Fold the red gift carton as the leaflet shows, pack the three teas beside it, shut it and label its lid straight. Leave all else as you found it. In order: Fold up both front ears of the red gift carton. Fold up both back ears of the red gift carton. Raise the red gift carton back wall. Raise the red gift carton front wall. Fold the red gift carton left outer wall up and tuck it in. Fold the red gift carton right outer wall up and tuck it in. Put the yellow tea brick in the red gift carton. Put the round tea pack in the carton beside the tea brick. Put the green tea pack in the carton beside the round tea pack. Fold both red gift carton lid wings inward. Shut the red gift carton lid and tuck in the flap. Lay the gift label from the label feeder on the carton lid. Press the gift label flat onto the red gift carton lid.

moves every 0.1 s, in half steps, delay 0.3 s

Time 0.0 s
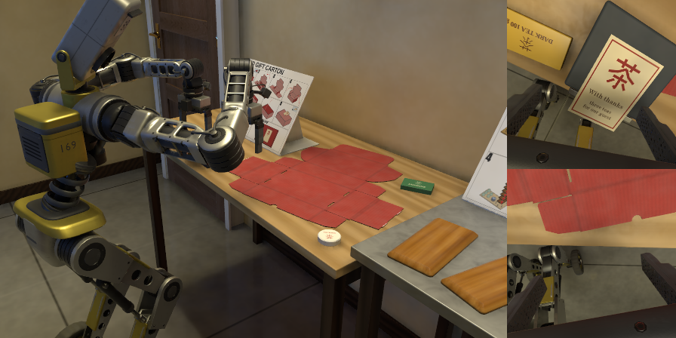C525 R489626558500600500576500435110e480600493 L448641629500600500576500435110e386593665

hold
R500496500 L500496500
R500488500e500488500 L500488500e500488500
R500476500e499472498 L500476500e500476500
R500466500e499460498 L500464500e500464500
R500456500e503462503 L500456500e500458500
R500446500e508468510 L500446500e499452498
R500450500e504466507 L500452500e500454500
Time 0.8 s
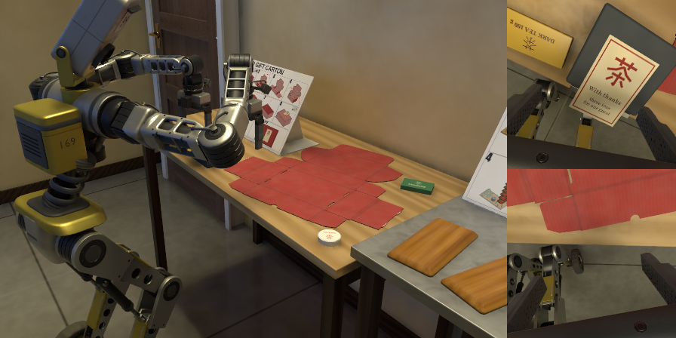C525 R489622558500600500576500435110e480598493 L448637629500600500576500435110e386590665

R500458500e501460502 L500458500e500458500
R500460500e500458500 L500460500e500460500
R500458500e500460500 L500458500e500458500
R500460500e500460500 L500462500e500460500
R500460500e500460500 L500460500e500460500
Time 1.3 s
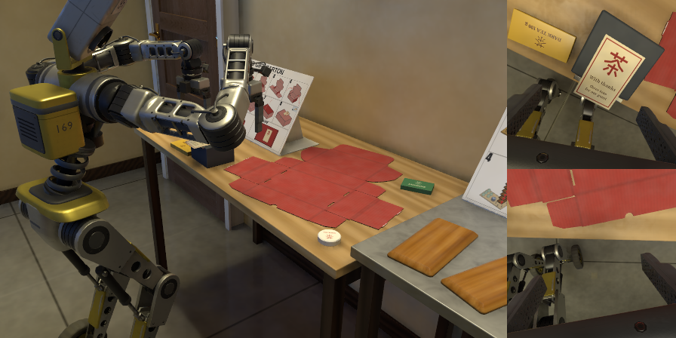C525 R489610558500600500576500435110e481588494 L448624629500600500576500435110e386578665

R500462500e499458498 L500462500e500460500
R498460501e500460500 L500460500e500460500
R500460500e501460502 L500460500e500460500
R501460502e501460502 L500458500e500460500
R501458502e500458500 L500458500e500458500
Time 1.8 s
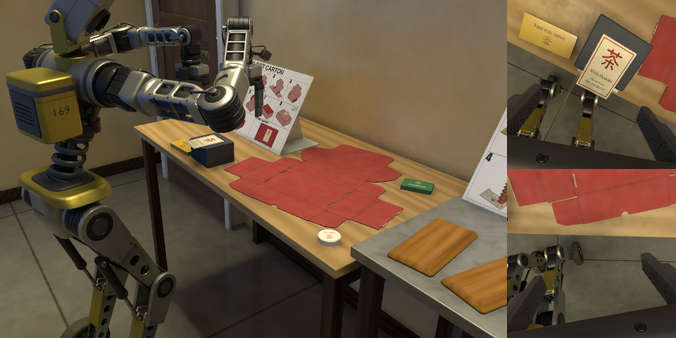C525 R489599558500600500576500435110e481577494 L448613629500600500576500435110e386567665

R500458500e499456498 L500460500e500458500
R500460500e499456498 L500460500e500460500
R500460500e499458498 L500460500e500460500
R500464500e496454495 L500464500e500460500
R500474500e492450490 L500474500e501466502
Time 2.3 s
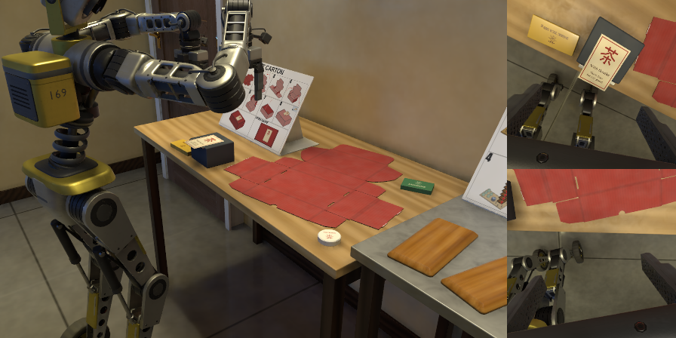C525 R489588558500600500576500435110e481566495 L448602629500600500576500435110e386556665

R500486500e493466492 L500484500
Re497488497
L500500500
hold
hold
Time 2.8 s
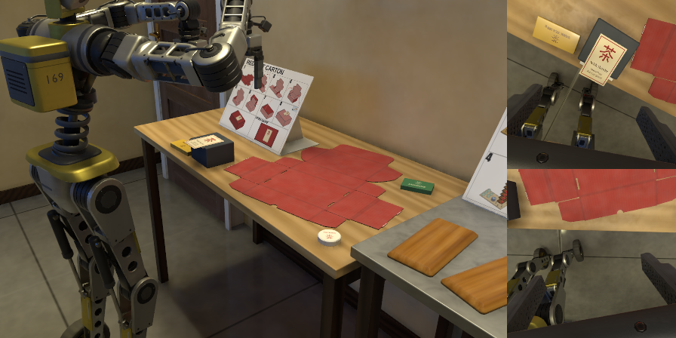C525 R489581558500600499576500435110e480554493 L448595629500600500576500435110e386547665

hold
B500500498
B500500494
B500500487
B500500480
R499500498 B500500472
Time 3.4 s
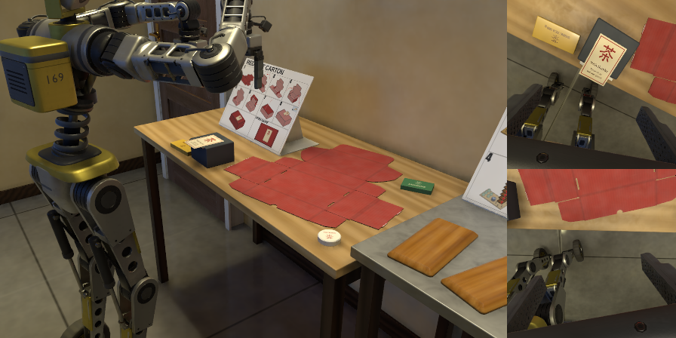C525 R489581558500600500576500435110e480555493 L448595628500600500576500434110e386547665

B500500465
R499500498 L501500497 B500500459
B500500453
B500500447
R499498498 B500500441
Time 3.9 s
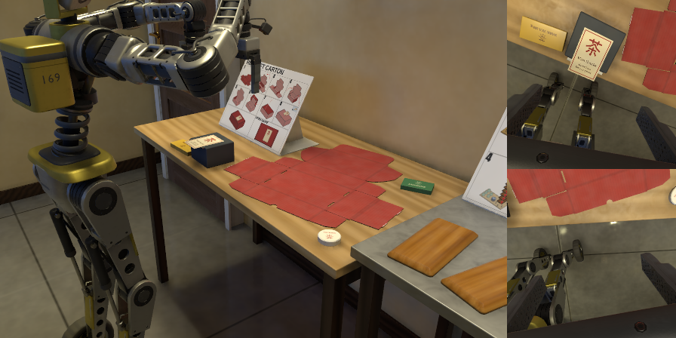C525 R488581546500600500569500428110e473554484 L454595620500600500569500427110e395547663

B500500436
B500500432
B500500428
B500500424
R499500498 B500500421
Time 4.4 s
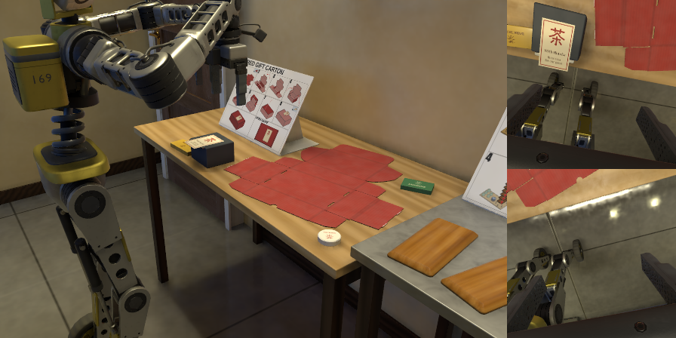C525 R481581522500600500552500415110e454554464 L464595601500600500552500415110e414547656

L499498498 B500500418
B500500416
B500500415
B500500414
B500500414
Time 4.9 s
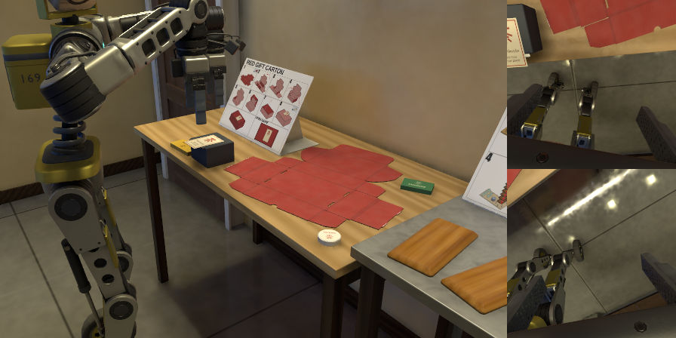C525 R464581491500600500525500403110e422554445 L471595572500600500525500403110e438547640

B500500414
B500500415
B500500417
B500500420
B500500422
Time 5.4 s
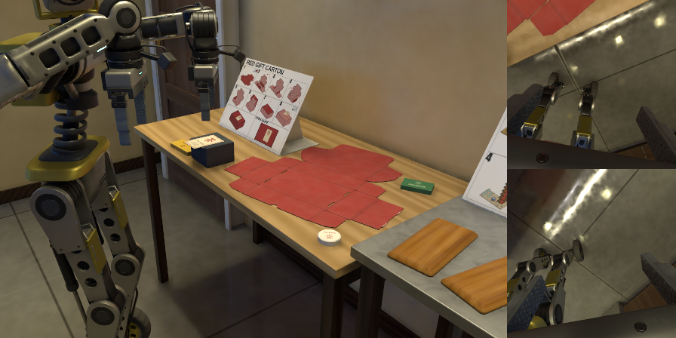C525 R436581465500600500493500400110e381554435 L468595540500600500493500400110e458547614

B500500425
B500500429
B500500434
B500500439
B500500444
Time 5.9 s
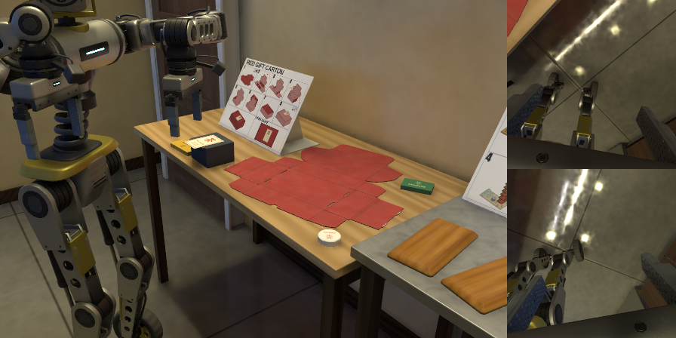C525 R404581451500600500465500406110e343554437 L456595513500600500465500406110e469547586

B500500450
R502500499 L503500501 B500500456
B500500462
B500500468
R501500502 B500500475
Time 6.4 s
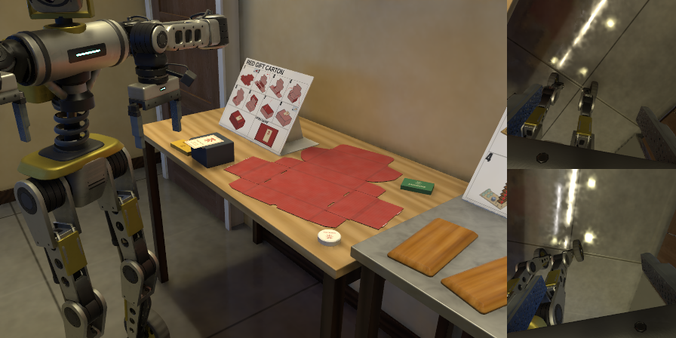C525 R380581446500600500446500416110e315554446 L444595496500600500446500416110e471547564

B500500483
R503500501 L501500502 B500500490
B501500496
B506500499
B514500501
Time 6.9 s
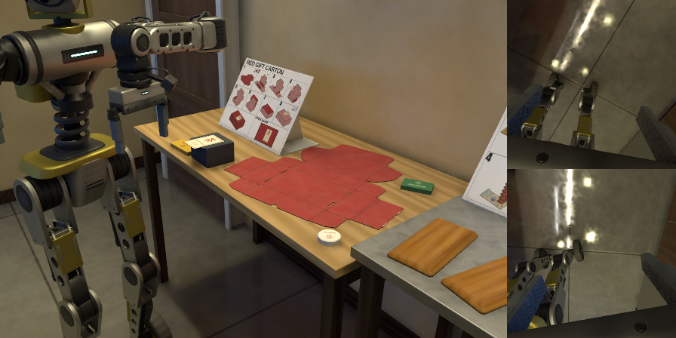C525 R368581446500600500438500421110e303554453 L437595490500600500438500421110e471547553

B524500501
R503502497 B533500500
B541500500
B549500500
B555500501
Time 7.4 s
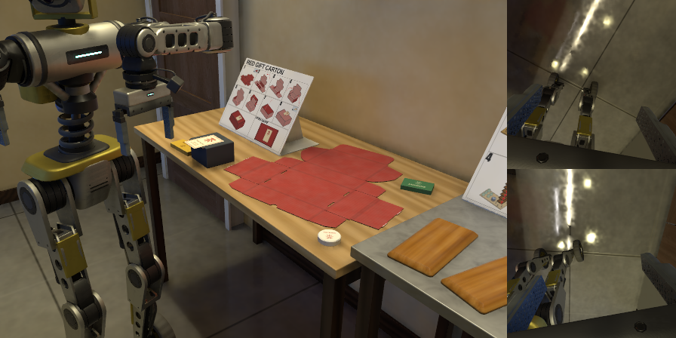C525 R374581442500600500438500422110e307554449 L442595485500600500438500422110e475547550

B560500501
B565500501
B568500501
B570500501
B571500501
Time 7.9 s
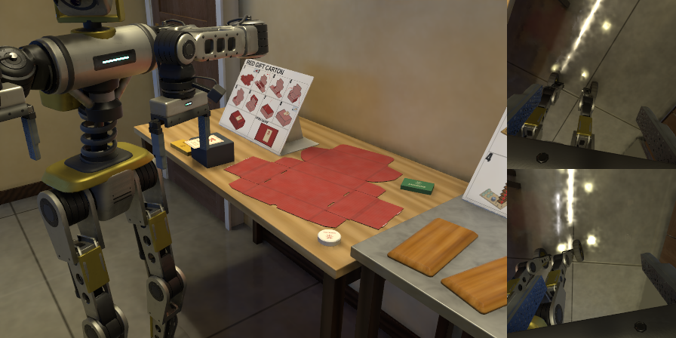C525 R396581424500600500438500421110e328554433 L465595468500600500438500421110e496547533

L500500500 B571500501
B569500501
B566500501
B562500501
B557500501
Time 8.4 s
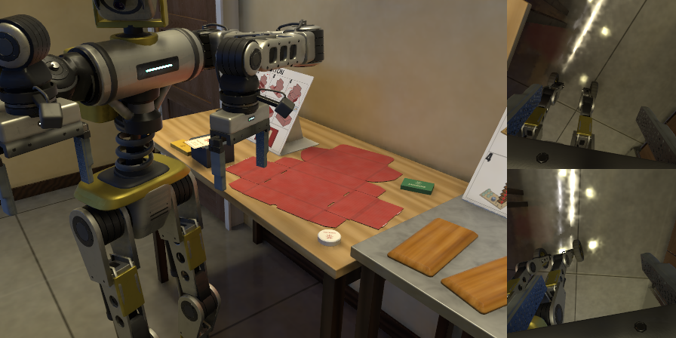C525 R427581400500600500438500421110e358555409 L495595445500600500438500421110e525547510

B551500500
B544500500
B536500501
B527500501
B518500500
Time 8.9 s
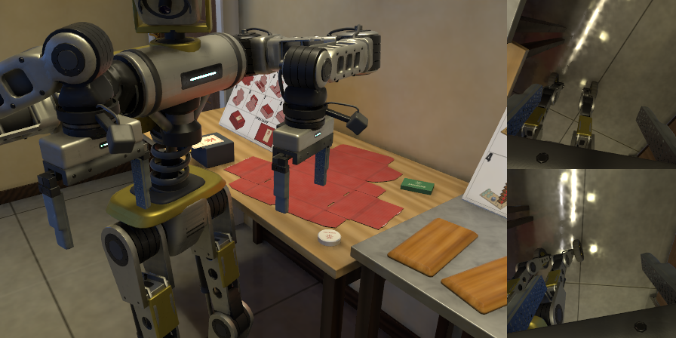C525 R451581381499600500439500421110e384555389 L519595426500600500439500421110e551547491

B510500500
B503500502
B500500507
B499500514
B500500521
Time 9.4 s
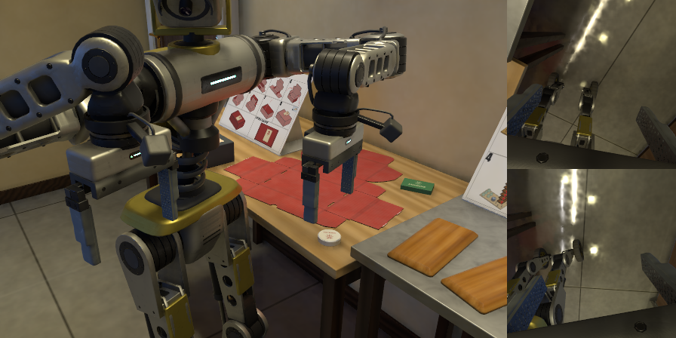C525 R460581374499600500439500421110e394555381 L528595419500600500439500421110e561547483

B500500528
R502500499 B501500535
L501500502 B501500542
B500500548
R503500501 B500500554
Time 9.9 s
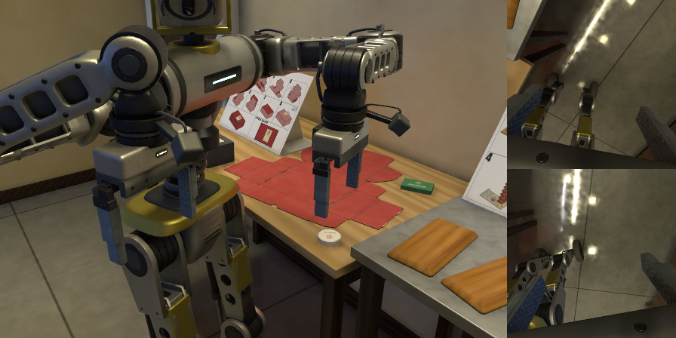C525 R468581375499600500445500417110e401555377 L533595424500600500445500417110e561547489

B500500560
B500500565
B500500569
L501500502 B500500573
B500500576
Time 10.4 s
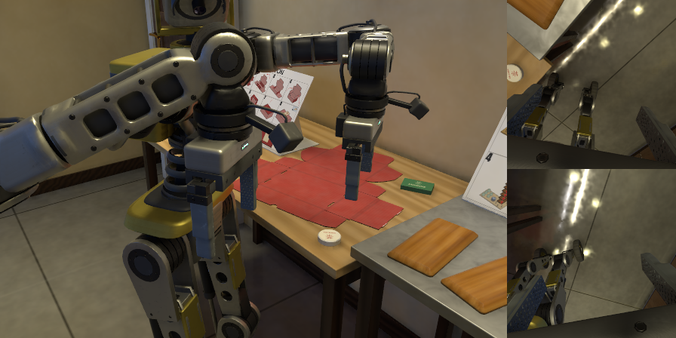C525 R492581379500600500462500407110e424555368 L545595440500600500462500408110e561547508

B500500579
B500500582
B500500585
B500500586
B500500586
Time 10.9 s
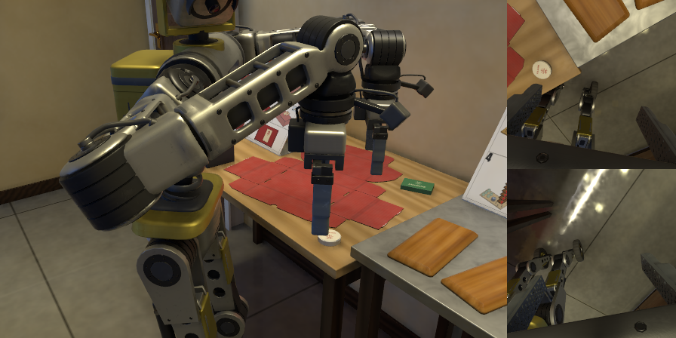C525 R523581392499600500489500401110e460555363 L557595466500600500489500401110e553547535

B500500586
B500500585
B500500584
B500500582
B500500580
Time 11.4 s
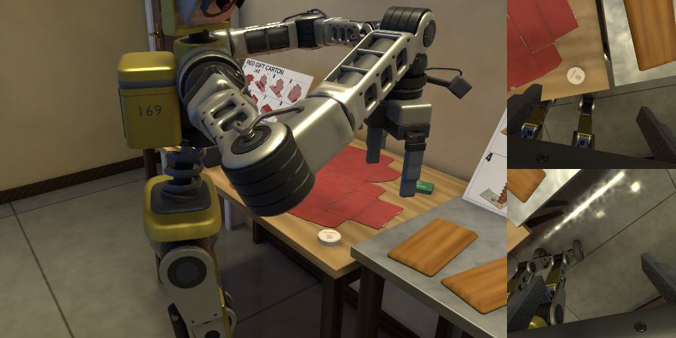C525 R552581417499600500521500402110e501555369 L561595498500600500521500402110e536547562

B500500577
B500500574
B500500570
B500500565
B500500560
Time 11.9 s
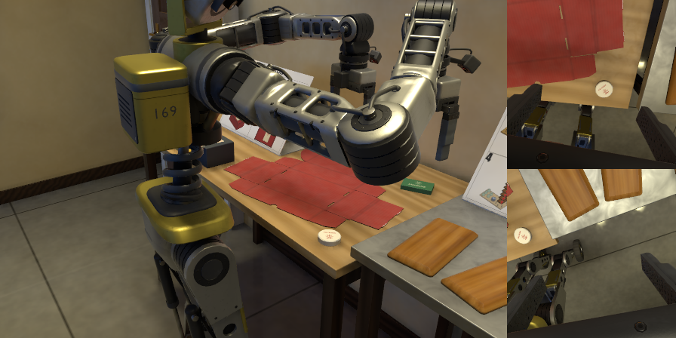C525 R570581448499600500549500413110e537555387 L555595527500600500549500413110e512547582

B500500555
B500500549
B500500543
L502500499 B500500536
R499500498 B500500529
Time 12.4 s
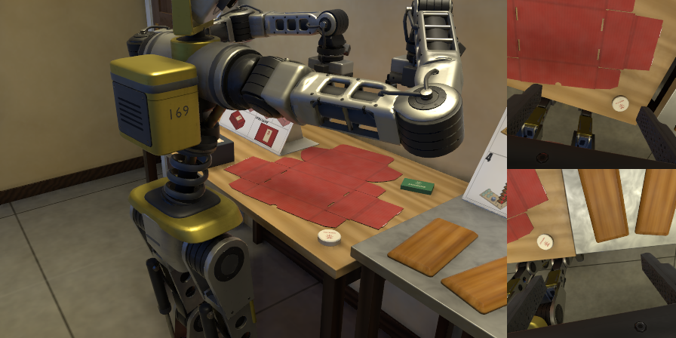C525 R578581474500600499567500426110e560555408 L545595548500600500567500426110e490547591

B500500522
L499500498 B500500516
R501500497 L501500497 B500500509
hold
hold
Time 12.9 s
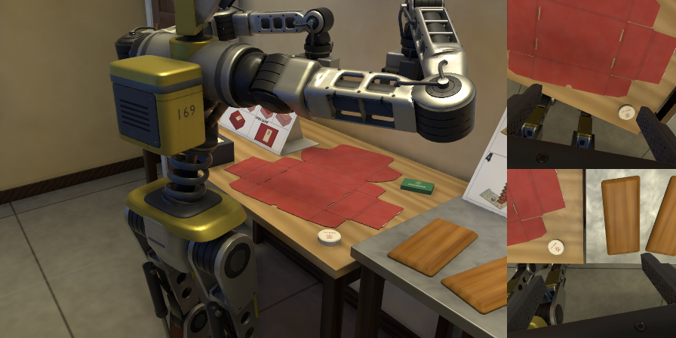C525 R579581487500600499575500434110e569555421 L539595557500600500575500434110e478547594

hold
hold
R451528510499532528490 L491522473466472500490
R403552519495566554481 L484542446434444503481
R385552523488582565500 L482542439421430509500
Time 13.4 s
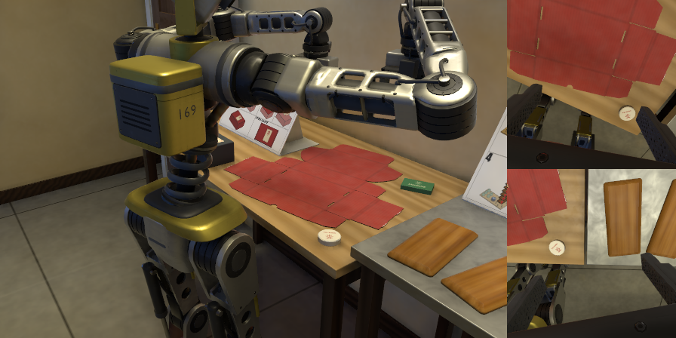C525 R580581488500600500576500435110e570554422 L538595558500600500576500435110e476547594

R390536524483584564491 L485526442423430515491
R399520525476584563500 L492510450425428521500
R410508527469584561492 L496498461426428524492
R423500534465582560500 L500490475428430530500
R433494539463580561492 L504484486429432534491
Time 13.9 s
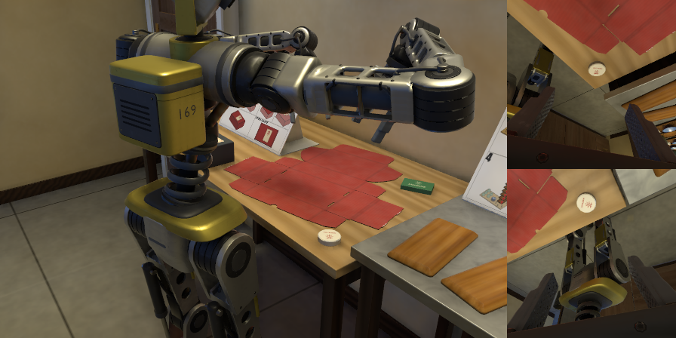C525 R555591493454589505520515403082e568551420 L535603545508584446598484488082e467565602

R447490545461580559500 L510480499428434538500
R461488549458578558493 L514478510429436540492
R475490552456576559500 L518480523428436543500e437538502
R486492555455576561492 L518484536428438545491e437530502
R502494558455576561500 L521490550429440546500
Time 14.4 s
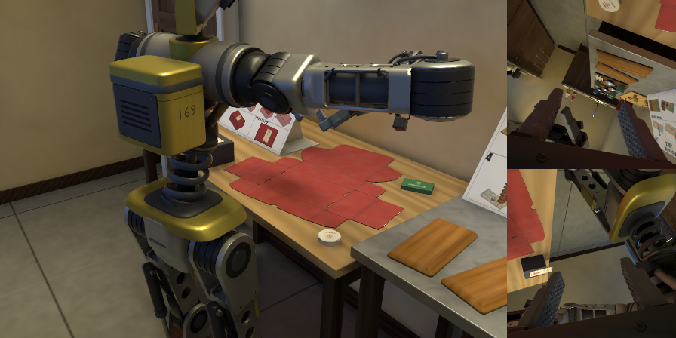C525 R538590503424560526450473418059e566547418 L536599541535542416583527548057e450584605

R517498560454574559492 L520494561427442547491
R530504560455574561500 L518502568427442547500
R541512556457574562492 L516510575427442547491
R553520552459574562500 L512520580425442548500
R562526549459574562492 L507530586425444548491
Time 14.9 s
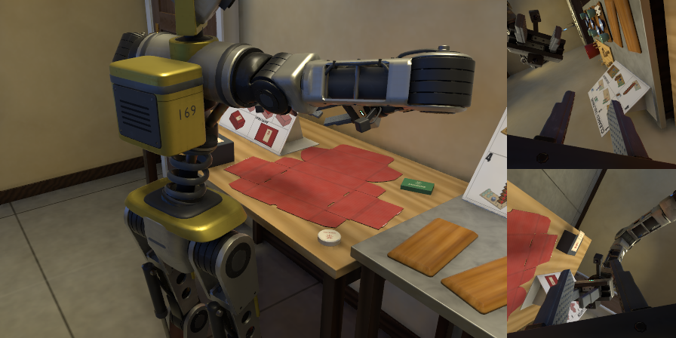C525 R537589518428535560445418482043e565545418 L541596553570511429529586542039e434592605

R569536543460574564500 L502540588426444545500
R574544534462574563491 L495550588426442545491
R580552524466576562500 L484560585427440547500
R582560517466578562492 L474566582429440546494
R580572507466578562500 L464574577429438546500
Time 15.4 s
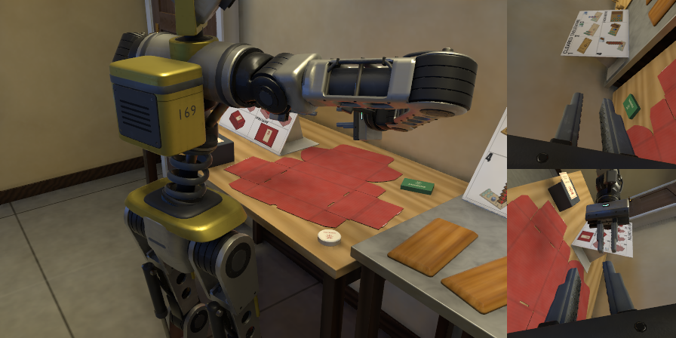C525 R553596531461531587508407537018e566546419 L543604575594511467480595477012e422589607

R575578498467578561490 L454580570431436546495
R566584489467580561500 L441584557433436547500
R555590482467580559500 L430586544434434549500
R538594475464580558500 L418584531437432550500
R522596470462578559500 L406580516440432553500
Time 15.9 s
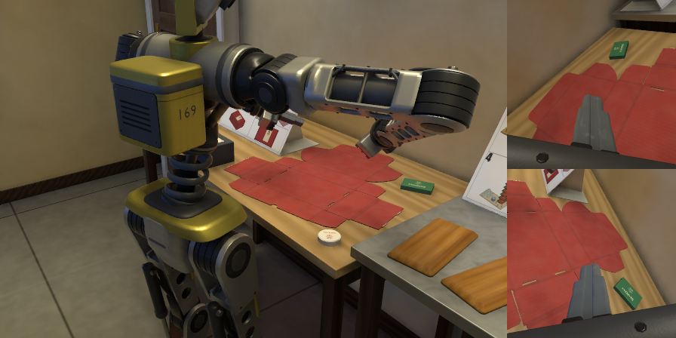C525 R573614533503549587579446528000e569552421 L534623595590543505482547414000e419576611

R496594468456576559500e510582537 L393570501445432556500e499478504
R472588467449574557500e511588551 L382560488450432559500e499480504
R445572468441568551500 L374544474455434563500e499484503
R426558466437560546500 L372532464460438564500e501490502
R427554471442544536500 L394538465469450554500
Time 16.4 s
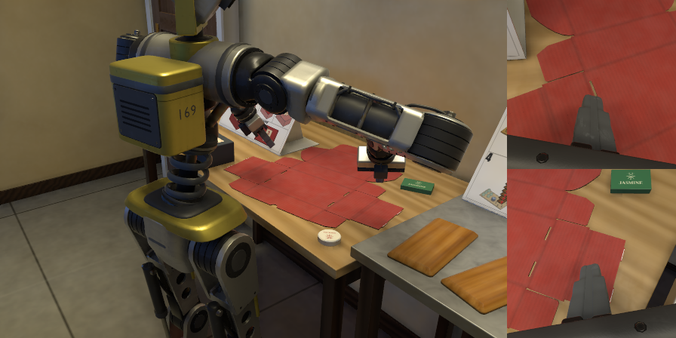C525 R579639526519583553595498470000e571571426 L509643600551585515533497406000e418570613

R440558478453526524500 L423552471480466540500
R466540486472512511500 L458542482489482525500
R487516494488504502500 L485518494
hold
R500500500500500500500
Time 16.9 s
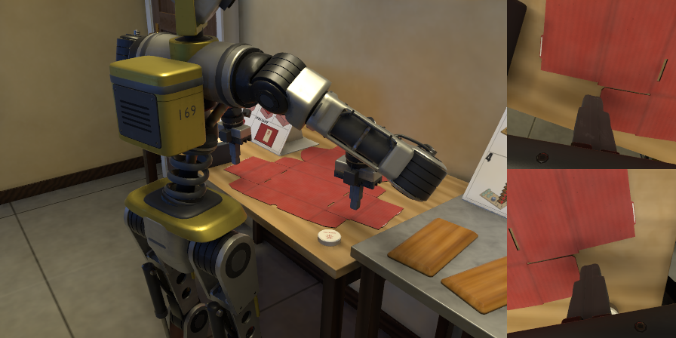C525 R562655519500600502574502433000e572594445 L482655593502600500573499432000e418570613

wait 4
L502500499
hold
hold
hold
R499530504 L497530499
R496558508 L497556499
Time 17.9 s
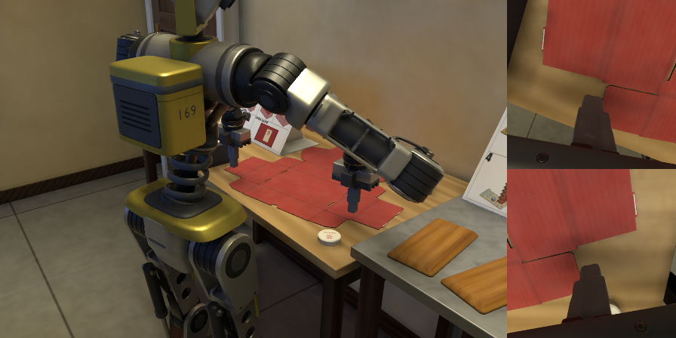C525 R561656519500600500574500432000e571596447 L482656592500600500574500432000e419571613

R496560506 L497558499500498500500
R498542501 L500542500
R500522500 L500522500
hold
hold
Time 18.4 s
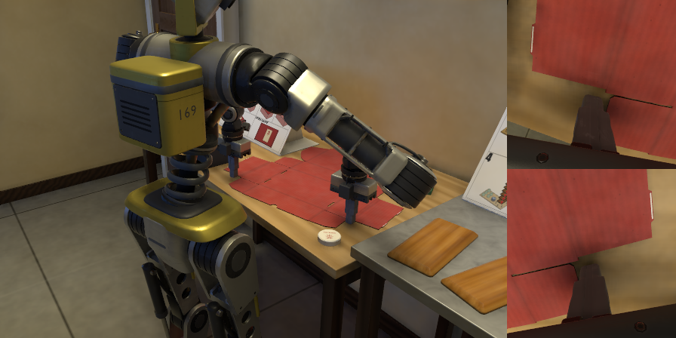C525 R561666520500600500574500432000e569599449 L481666592500600500574500433000e421575612

R495506504 L505506496
R490502508 L510502491
R487500511 L513502489
R487498511 L511500490
R492492507 L508492493e509492501
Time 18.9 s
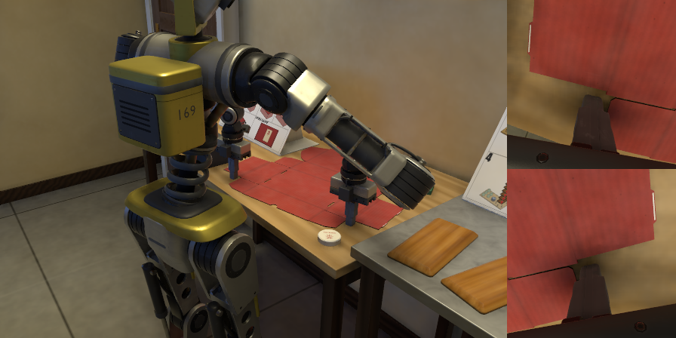C525 R561666520501600500574499432000e569600449 L481666592499600501574501433000e421577611

R497482503 L505482496
R497472503 L505472496
R494468506 L506468494
R489460510 L511462490
R484456516 L517456486
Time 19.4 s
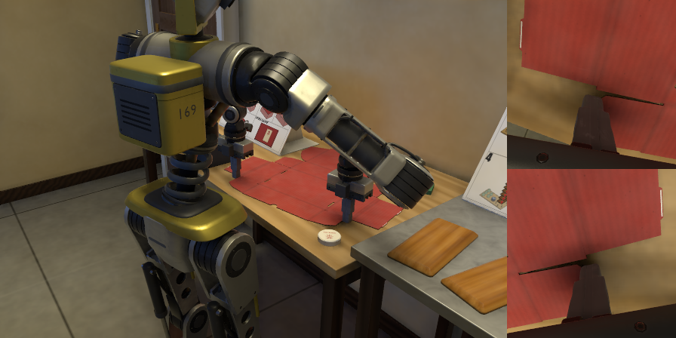C525 R559664521500600500574499432000e569601450 L483664590500600500574500433000e423576612

R477456520 L523454480
R473460526 L527460474
R468468530 L532466470
R466474532 L534474470
R463482533 L537482467e544498498
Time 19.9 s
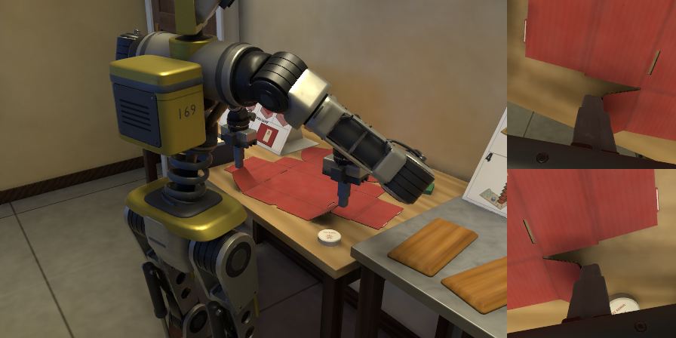C525 R555654524501600500574499432000e570600453 L487654587500600501574501433000e424572613

R461490536 L539490466e549498496
R461498536 L539498466
R463506535e489514544 L537502467
R464516533 L536510467
R466522532 L536520467
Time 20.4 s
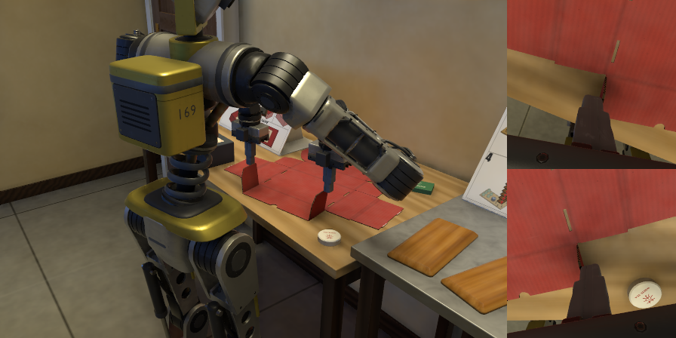C525 R546648533500600500574500432000e569603464 L496648579500600500574500433000e435571612

R469528527 L530528471
R475534521 L524534477
R483544514 L515542487
R492548507 L508548493
R499550503 L501552497
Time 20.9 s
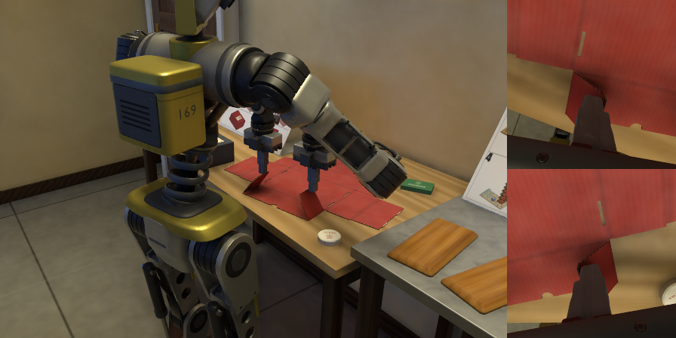C525 R537653541500600500574500432000e565608474 L505653571500600500574500433000e447575609

R500546500 L500546500
R500530500 L501528502
R501504497 L497504503
R515468487 L485470513e484474516
R529432474 L471432528e465450528
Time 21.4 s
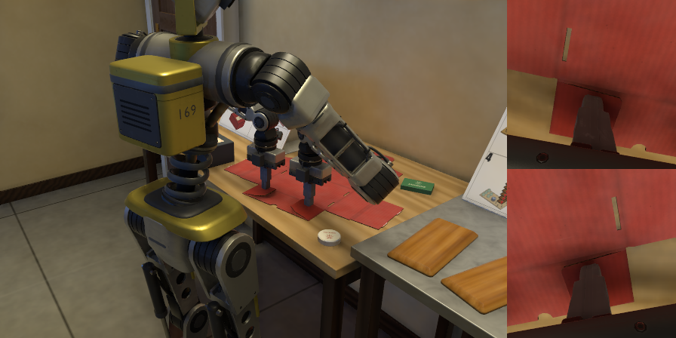C525 R536664542500600500574500432000e561612475 L506664569500600500574500433000e450582606

R548420461 L456420544e439444533
R564434452 L446434560e423452527
R582450461 L454450578e423456521
R592462480 L472462589
R596482511 L502484596
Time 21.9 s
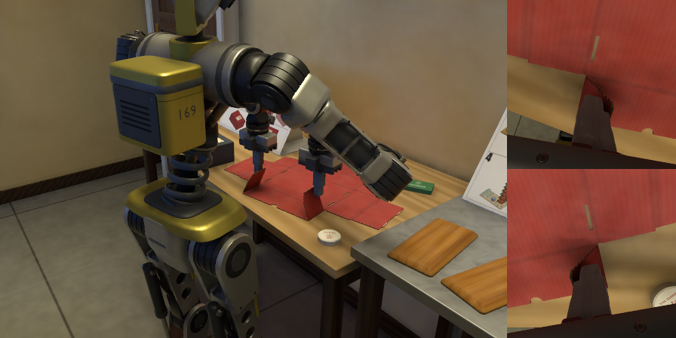C525 R543652536500600500574500432000e566607470 L499652576500600500574500433000e442575610

R596500536 L526502599
R596512548 L539512601
R595514551 L541514598
R591518554 L544518595e542506494
R586524558 L549524591
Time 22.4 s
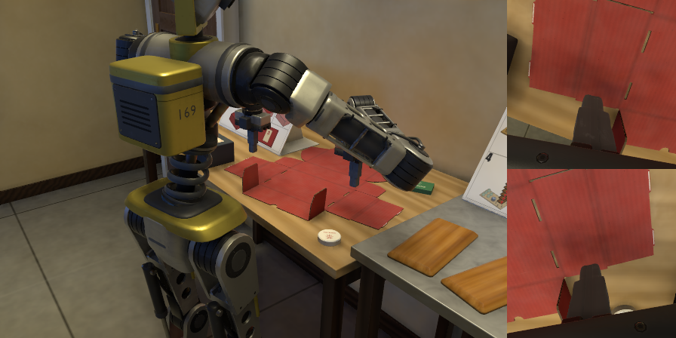C525 R568646537500600500574500432000e573598464 L498646601500600500574500433000e430568613

R578534563 L555532585
R565538563 L557538572
R539526542 L537528543
R514510517 L513512515
hold
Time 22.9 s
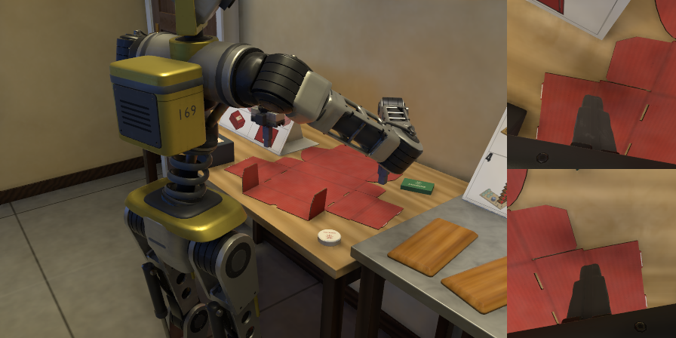C525 R590653552499600500574500432000e573596480 L511653625500600499574500433000e443571611

hold
hold
hold
R498532501 L502530499
R499562503 L503560501
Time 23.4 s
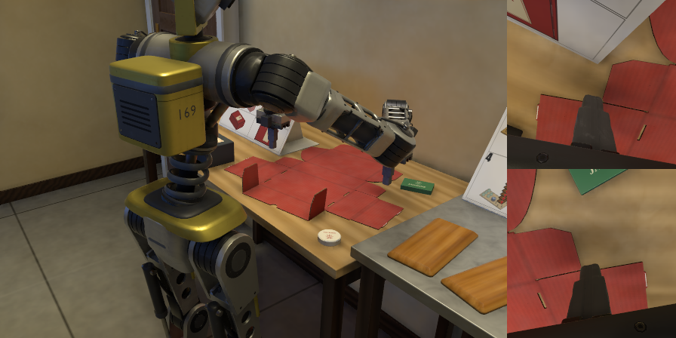C525 R594655556500600500574500432000e571596487 L514655628500600500574500433000e450575608

R497562503 L502562499
R497538503 L504538499500502500500
R495518504 L505516496
R494506506 L508504493
R492500507 L508500493
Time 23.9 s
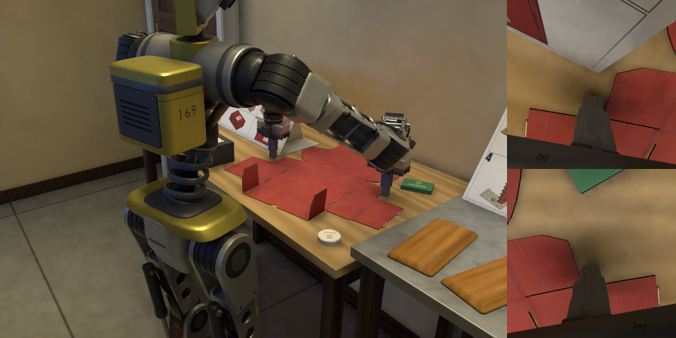C525 R593665556500600500574500432000e569598489 L514665629500600500574500433000e452580606

R490498509 L506500494
R496490506 L503492497
R499480503 L503482497e500482506
R497472503 L503472497
R494468506e511486496 L506468494
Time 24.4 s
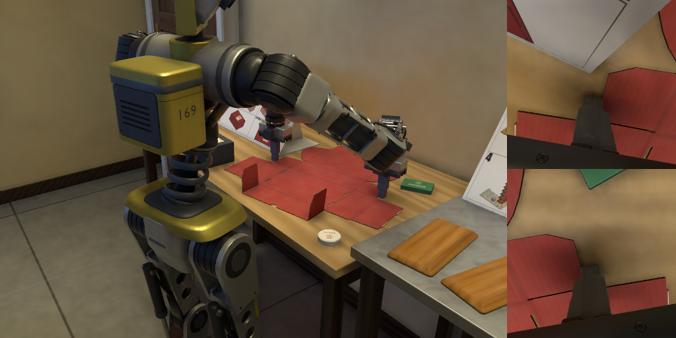C525 R592666557500600500574499432000e568599490 L516666627500600500574500432000e454582604

R489462512 L511462490
R484456516 L517456486
R477456520 L523456480
R472460524 L528462476
R468466530 L530468471
